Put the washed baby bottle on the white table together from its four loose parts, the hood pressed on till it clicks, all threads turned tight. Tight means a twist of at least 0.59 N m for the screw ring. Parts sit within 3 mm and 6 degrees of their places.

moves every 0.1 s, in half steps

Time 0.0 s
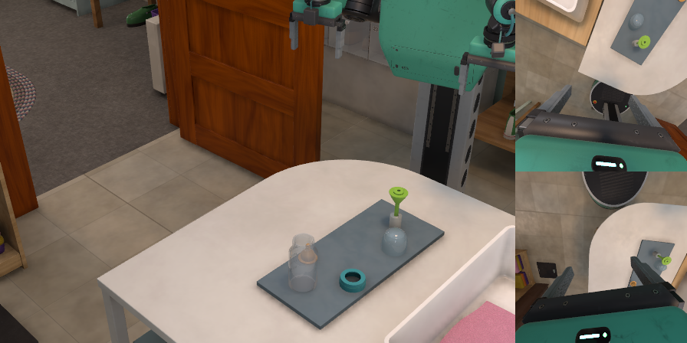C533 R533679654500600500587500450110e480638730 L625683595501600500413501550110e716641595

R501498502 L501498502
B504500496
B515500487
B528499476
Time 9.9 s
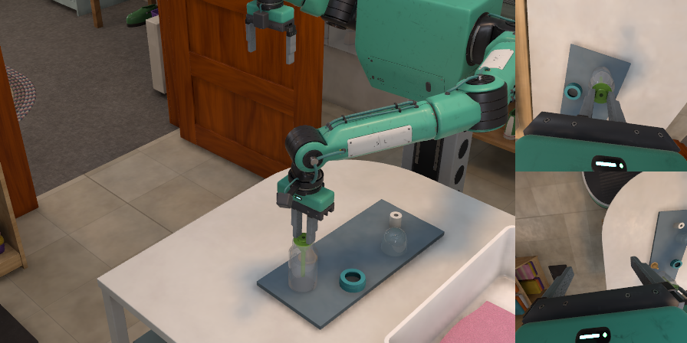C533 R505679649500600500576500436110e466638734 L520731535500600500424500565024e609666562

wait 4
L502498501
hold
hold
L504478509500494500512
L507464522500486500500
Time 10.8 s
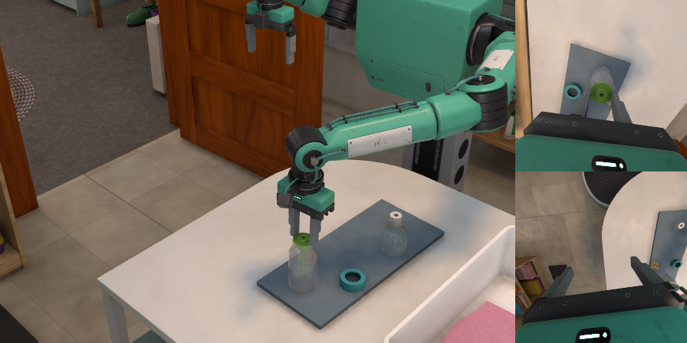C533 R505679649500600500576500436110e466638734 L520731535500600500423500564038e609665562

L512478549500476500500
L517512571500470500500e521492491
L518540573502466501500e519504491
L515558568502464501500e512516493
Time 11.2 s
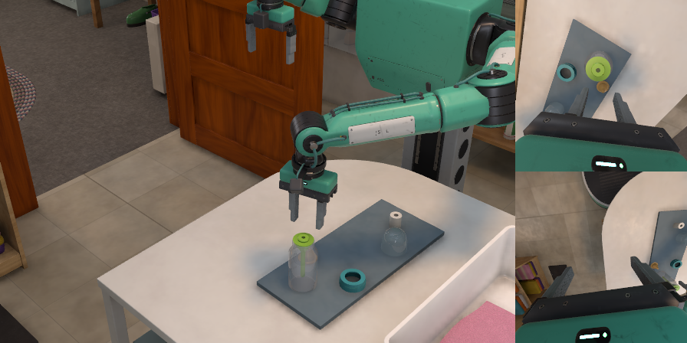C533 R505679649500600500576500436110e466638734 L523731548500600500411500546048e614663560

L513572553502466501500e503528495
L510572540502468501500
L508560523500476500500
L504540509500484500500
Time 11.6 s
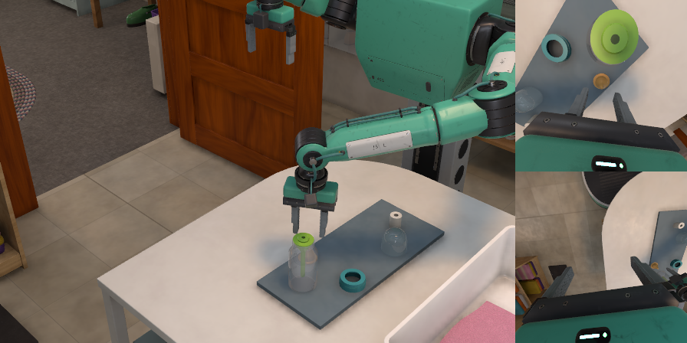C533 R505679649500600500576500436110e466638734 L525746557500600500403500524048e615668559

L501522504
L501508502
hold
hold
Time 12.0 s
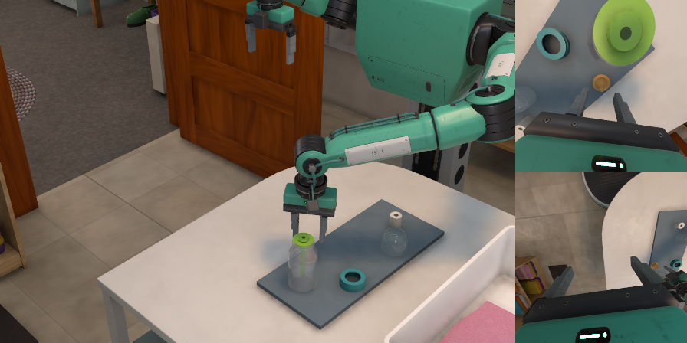C533 R505679649500600500576500436110e466638734 L525749557500600500402500521048e615670559

hold
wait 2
L501526498
L501552498
L501556498e484530506
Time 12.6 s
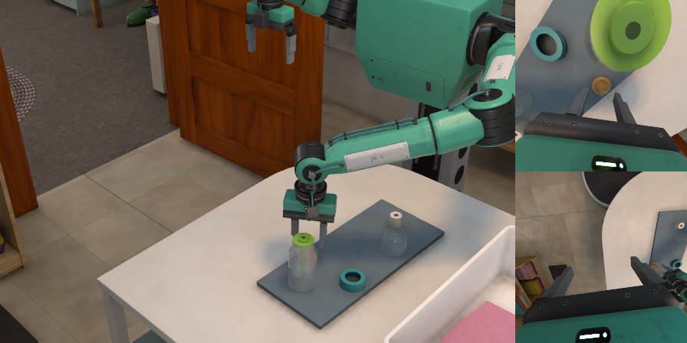C533 R505679649500600500576500436110e466638734 L524753557500600500402500521048e614674559

L501542498
L502524501
L501512502
hold
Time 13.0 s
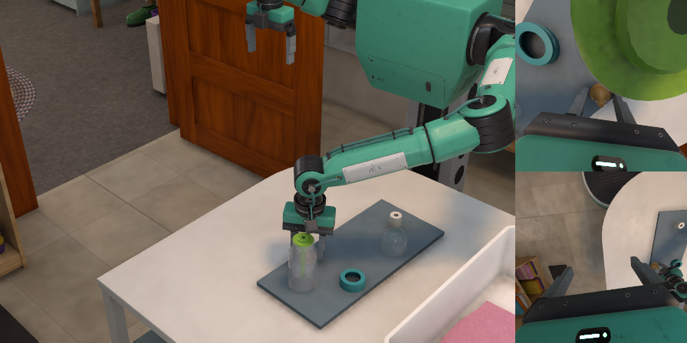C533 R505679649500600500576500436110e466638734 L524761557500600500402500521048e613676559

hold
L502498501500500500476
hold
hold
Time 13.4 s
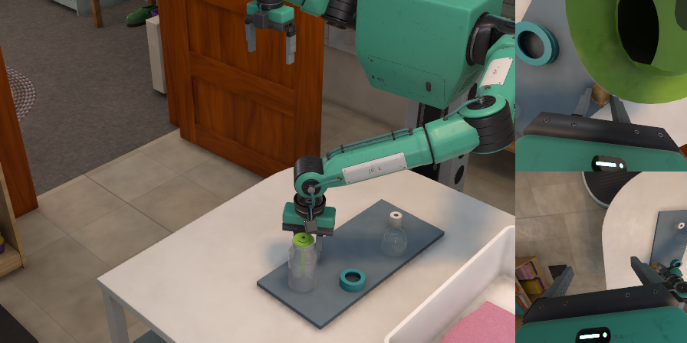C533 R505679649500600500576500436110e466638734 L524761557500600500402500521035e613677559

hold
hold
hold
hold
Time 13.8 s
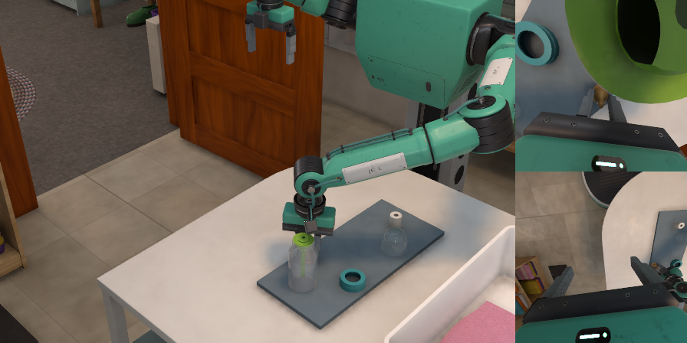C533 R505679649500600500576500436110e466638734 L524761557500600500402500521026e613677559

L504470501
L504440499
L502414494e504456499
L502402492
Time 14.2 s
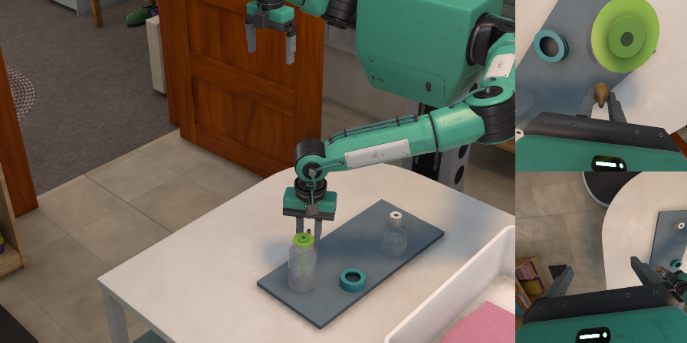C533 R505679649500600500576500436110e466638734 L524748556500600500402500521026e614671559

L500394485
L498398477
L495404464e494460509
L492414450
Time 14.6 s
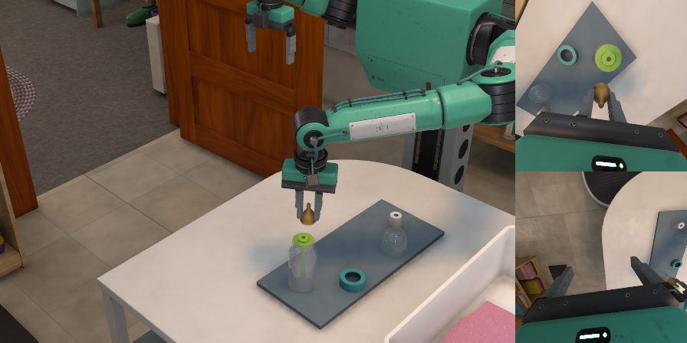C533 R505679649500600500576500436110e466638734 L523727549500600500402500521026e615661559

L488440435
L486468426
L491496442
L496512462498500501500
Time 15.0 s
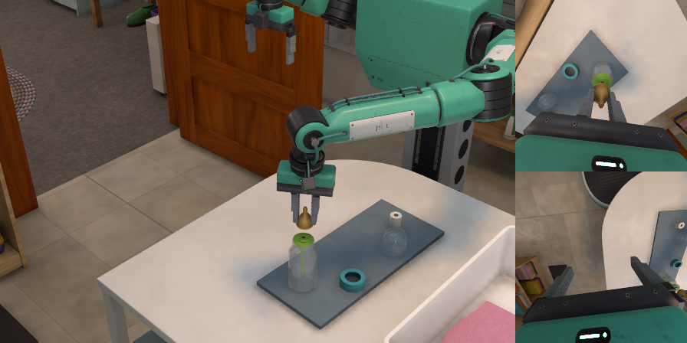C533 R504679649500600500576500436110e466638734 L520722536500600501402500521026e610660562

L499514481
L502506494
L502502501
hold
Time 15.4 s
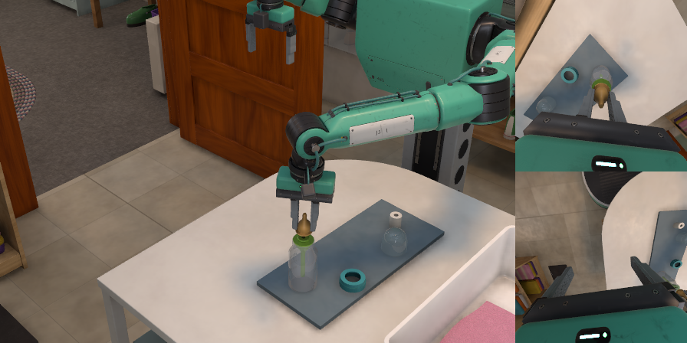C533 R505679649500600500576500436110e466638734 L520724534500600500402500521026e609662562

hold
hold
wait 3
L502512501
L501526502502500501500
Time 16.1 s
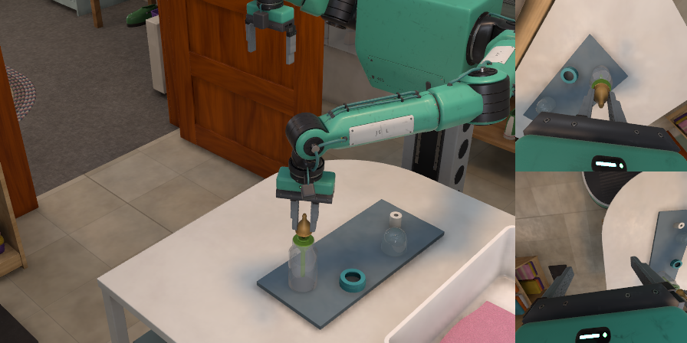C533 R505679649500600500576500436110e466638734 L520725534500600499402500521026e609662562

L501526502
L502514501
L502504501
L502500501500500500506
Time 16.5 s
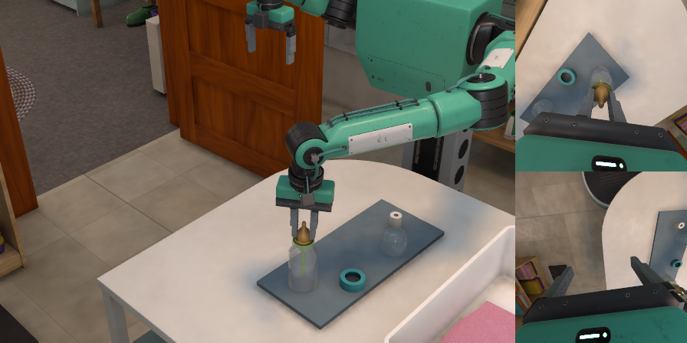C533 R505679649500600500576500436110e466638734 L520729534500600500402500521026e609665562

L501500502e490498506
L501502502
L504504501
L504506501
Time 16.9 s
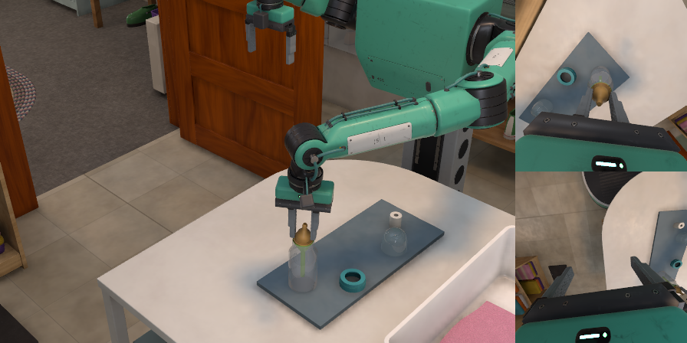C533 R505679649500600500576500436110e466638734 L520729535500600501402500521032e609664562

hold
L502498501500500500512
hold
hold
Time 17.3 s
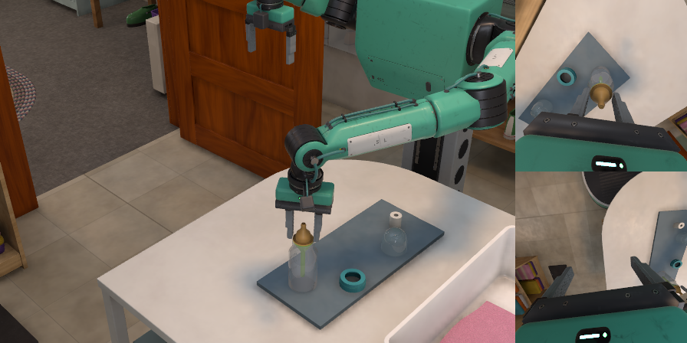C533 R505679649500600500576500436110e466638734 L520730535500600501402500521044e609665562

hold
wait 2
R511512472496508484468 L506472502500498500532
R520524441490516466500 L512442501500496500500
R524536417488526451500 L533426500500492500500
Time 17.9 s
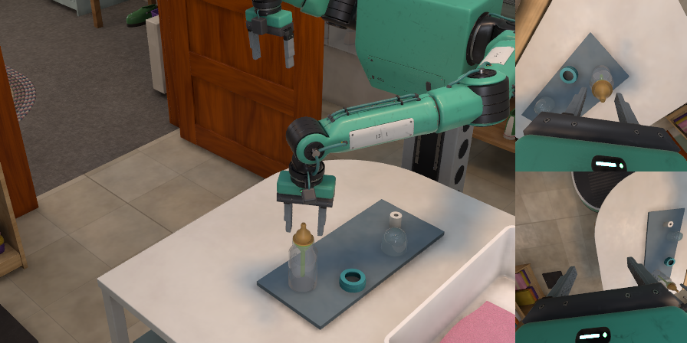C533 R506681643511599497572489431086e465641731 L521724535500600501402500520065e610662562

R525540403488532445500e483552461 L555430502500490500500e556458484
R528542394489540441500e485556457 L579462500500490500500e575468476
R528540394491544442500e486562457 L589504501500492500500
R526540393494548443500e488566458 L581548499500490500500
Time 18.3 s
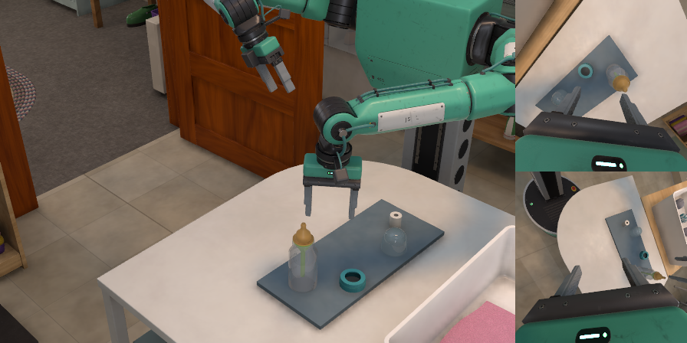C533 R512691621548586481539460417078e462652722 L535717535500600500401500513076e626655557

R522540392496552445500e492566461 L564576500500490500500
R518542391498556446500e495562464 L545594502500490500500
R516542392499558448500 L531598502501490498500
R513542394501560451500 L518594501500492500500
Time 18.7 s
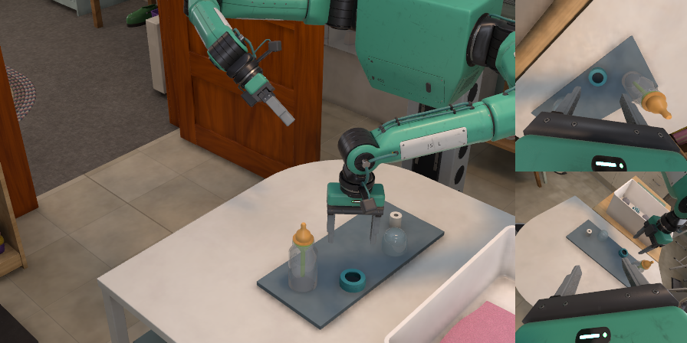C533 R516700598565562457487454412078e461665714 L545735535500600500400500505076e636663553

R511544393503564451500 L512588501500492500500
R510546393504566453500 L508568500500494500500e488532499
R507548394503566455500 L504544501500496500500
R507550396505568458500 L501522502
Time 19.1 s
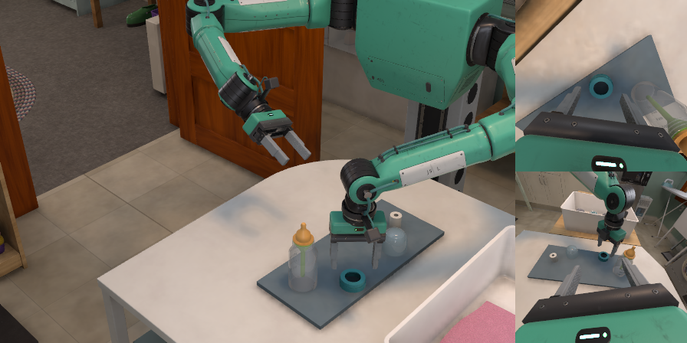C533 R518711575557542429435470430078e463673704 L547751535500600500400500501076e635670552

R506552400506568462500 L501510502
R505554404505568466500
R498554413505564472500e572420376
R494544434503552480500
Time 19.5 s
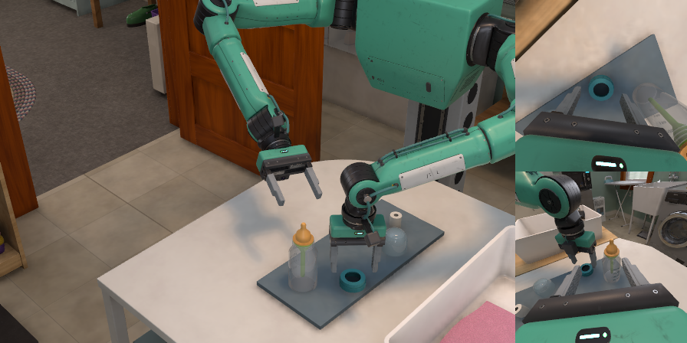C533 R519722554528535410405494468078e473660682 L547752535500600500400500501076e635671552

R494534459503540488500
R495520480502524494500
R498506493501510498500
hold
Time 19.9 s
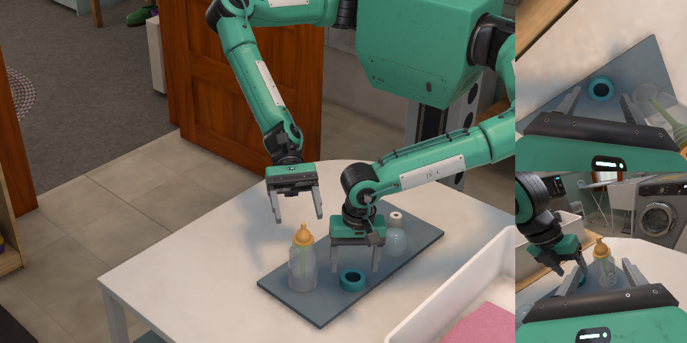C533 R518728548513534407401500486078e481656672 L547752535500600500400500501076e635670552

R501500502500502500500
R501498502
hold
hold
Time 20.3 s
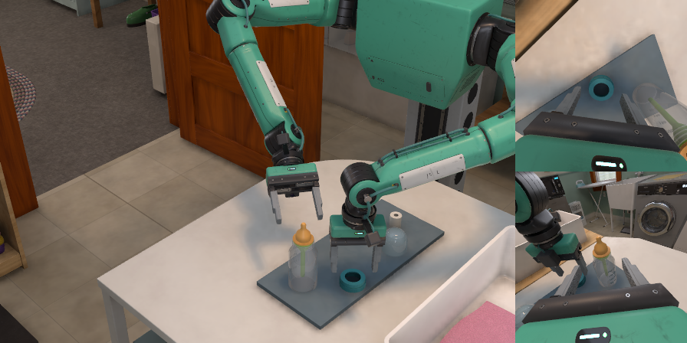C533 R518728548512535407401500487078e481656671 L547752535500600500400500501076e635670552

hold
hold
hold
R501496504
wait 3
L499520504
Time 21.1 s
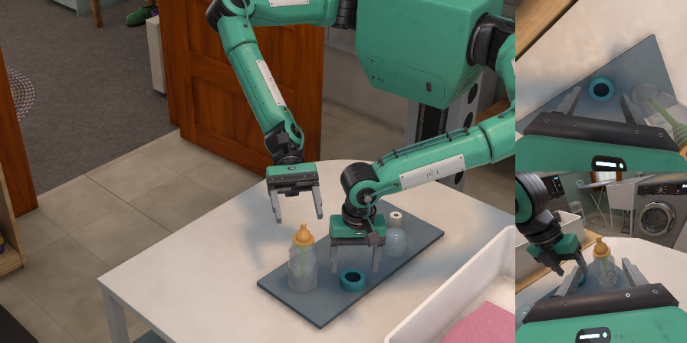C533 R518728548512534407401500487078e481656671 L547752535500600500400500501076e635670552

L498540506
L499542504
L499530502
R501496502 L501518504
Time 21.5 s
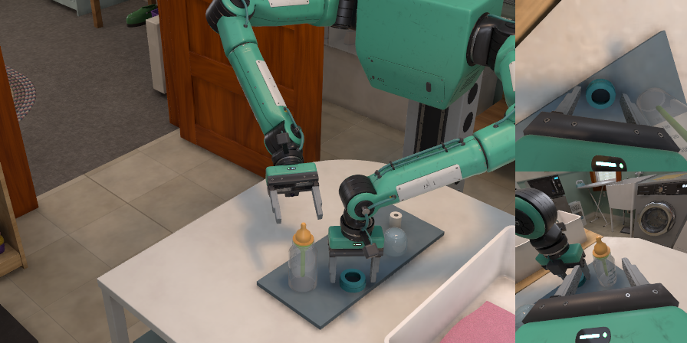C533 R518728548512535407401500487078e481656671 L547761535500600500400500501076e634675553

L501508504
L499502502
hold
hold
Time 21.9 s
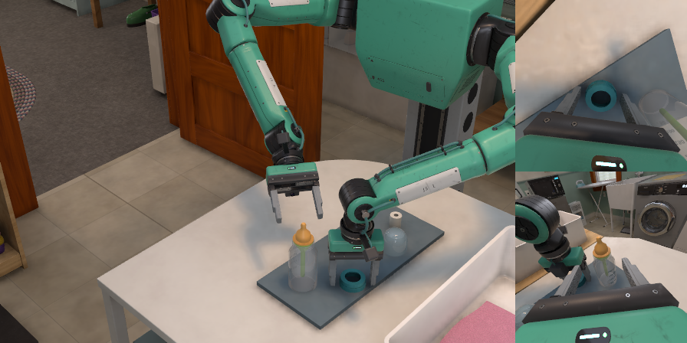C533 R518727548512534407401500487078e481656671 L547762535500600500400500501076e633676553

L501496502500500500469
hold
hold
L499498502
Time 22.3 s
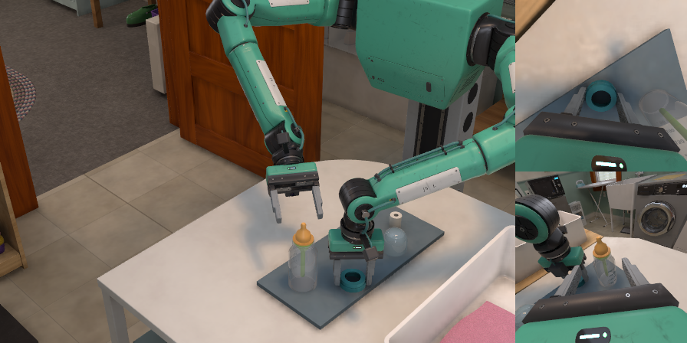C533 R518727548512534407401500487078e481656671 L547762535500600500400500501057e634676553

hold
hold
hold
R501528488 L501470502500480500500
R501560473 L499438502500460500500e504466501
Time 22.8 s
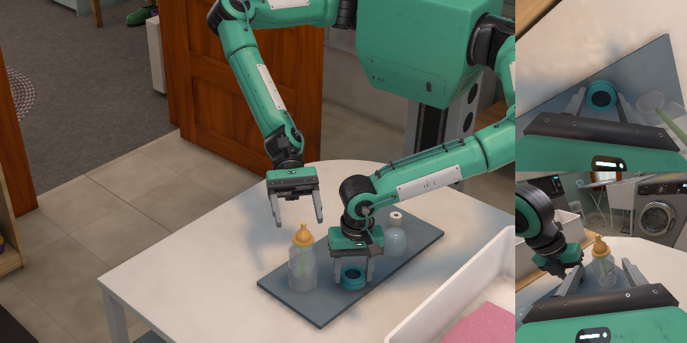C533 R519732546512535407401500487078e481658670 L547758535500600500400500490057e634675552

R503584455 L496412501502446501500e498454501
R502582445 L491402504502436501500e497454503
R506562446 L484394504500430500500e488450507
R504532453498500501500 L477394502501430498500
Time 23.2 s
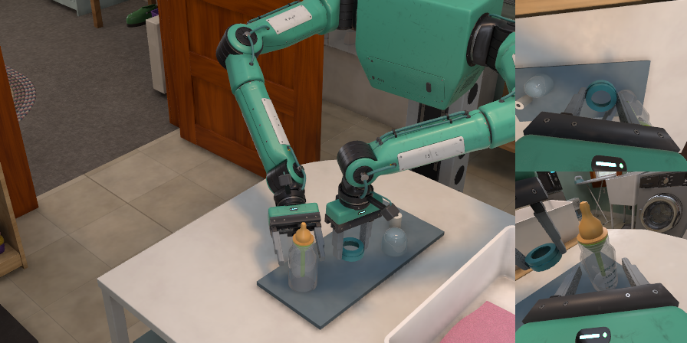C533 R519747534512534407401500487078e486677662 L544737535500600500416500445057e634664553

R503510472 L466398503502430499500
R502502486500500500467 L455406505502430501500
R501498496500500500500 L441416505500430500500e435464526
L429430504500432500500e415470533
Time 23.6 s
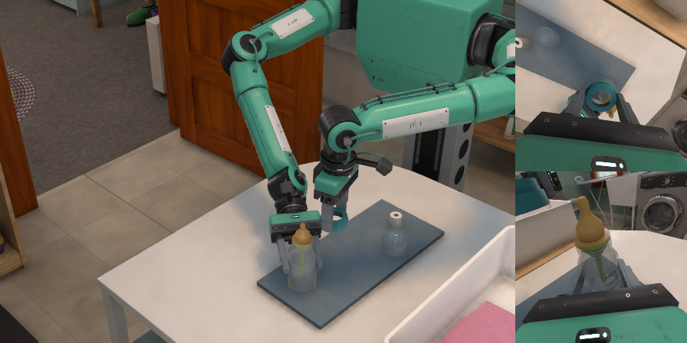C533 R520748531512534407401499487061e489681660 L535720535500600501449500414057e625655557

L420460504500436500500
L425494503500442500500
L452520502500456500500
L481528501498470501500
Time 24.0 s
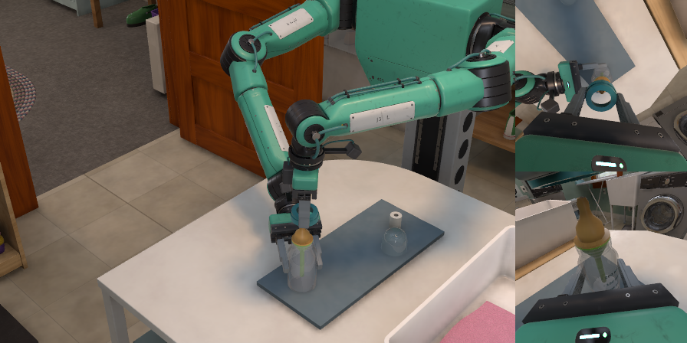C533 R520748531512534407401499487060e489681660 L520718535500600501492501400057e609655564

L500522500498484501500
L502510501
hold
hold
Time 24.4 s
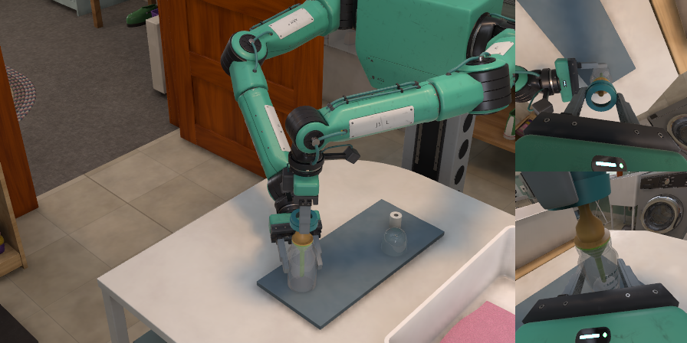C533 R520748531512534407401499487060e489681660 L520720535500600500497500400057e609656563

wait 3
L501498502
hold
hold
L499522502
L499544502
L499546502
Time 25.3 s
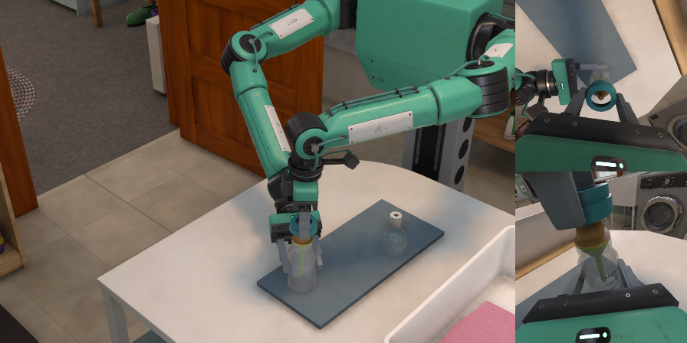C533 R520748531512534407401499487060e489681660 L520725535500600500496500400057e608659563

L499534502500500500500e489520503
L501524502e487516503
L501518502e489512503
L501512502
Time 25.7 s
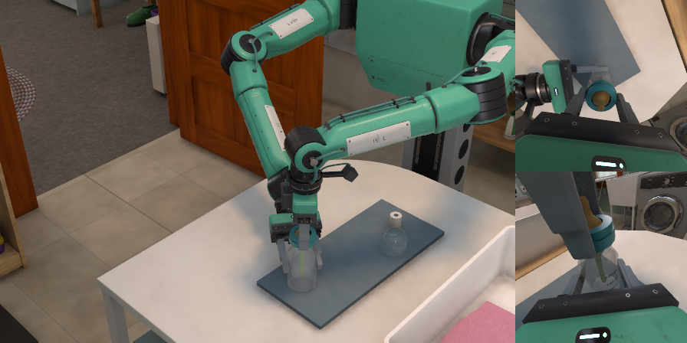C533 R520748531512534407401499487060e489681660 L520732535500600500496500400057e608662563

L501506502
L501502502
hold
hold
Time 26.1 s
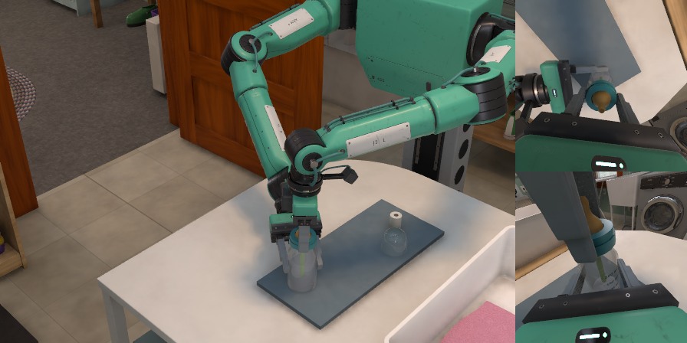C533 R520748531512534407401499487060e489681660 L520732535500600500496500400057e608662563

L501502502500526500500
L501502502500554500500
L501502502500580500500
L501502502500600500500e493514502
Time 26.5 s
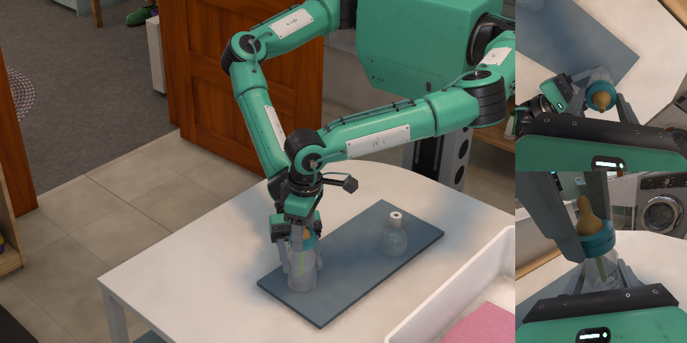C533 R520748531512534407401499487060e489681660 L519732535500600500453500412057e608664563

L501502502500610500500
L501502502500612500500
L502502501498612499500e493514502
L502502501498612501500
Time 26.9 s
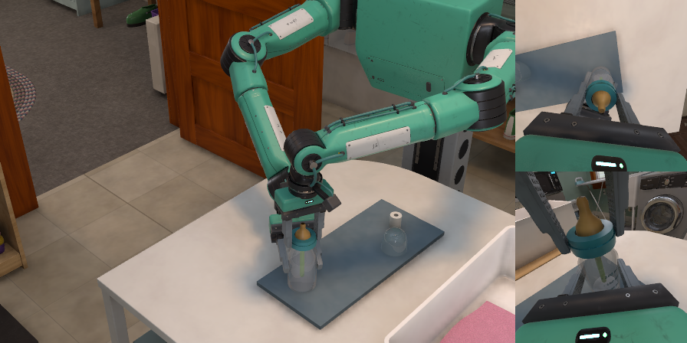C533 R520748531512533407401499487060e489681660 L519733535500600500403500474057e608665562

L502502501498612501500e491508502
L502502501498612501500
L502502501498612501500
L502502501498612501500e496512501
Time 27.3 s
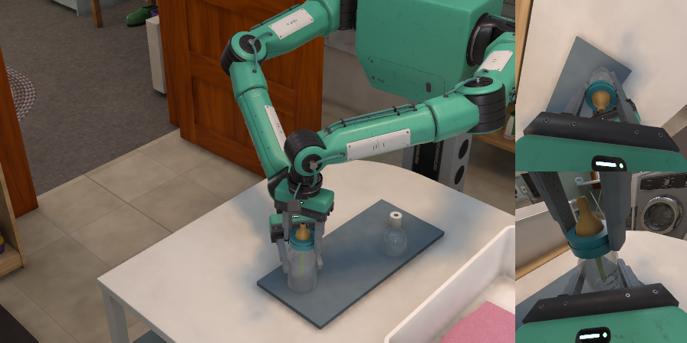C533 R520748531512534407401499487060e489681660 L519733535500600501416500554057e608667562

L502502501498612501500
L499502502498612501500
L499502502498612501500e491510504
L499502502498612501500
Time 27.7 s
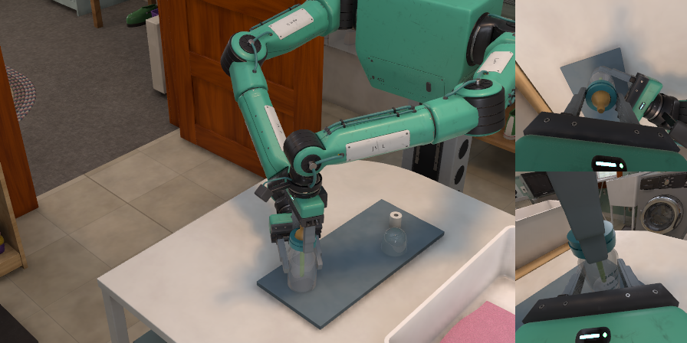C533 R520748531512534407401499487060e489681660 L519733535501600501484499599057e608668562

L501502502498610501500
L502502501497610503500e494510498
L502502501499612504500
L499502502498612501500
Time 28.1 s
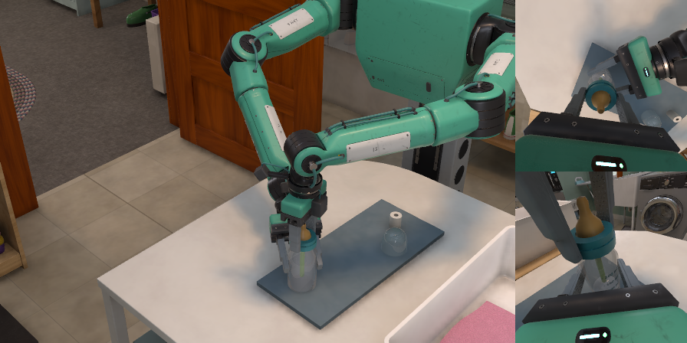C533 R520748531512534407401499487060e489681660 L520733535500600501553499585057e608669562

L499502502498612501500e491508504
L499502502497612503500
L501502502499612504500
L501502502499612504500e498508499
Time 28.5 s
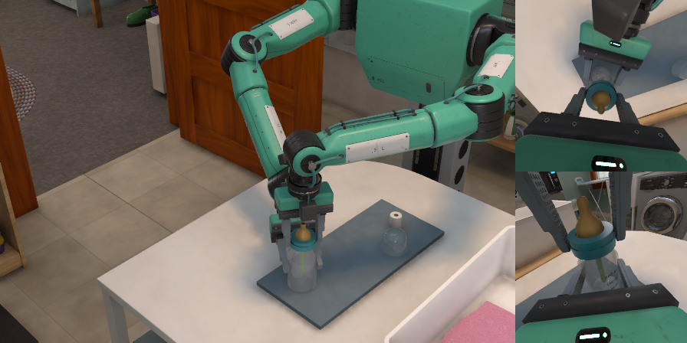C533 R520748531512534407401499487060e489681660 L519733535501600501600499508057e608671562

L499502502499612504500
L499502502499610504500
L501504502499612504500e498510499
L501504502499608504500
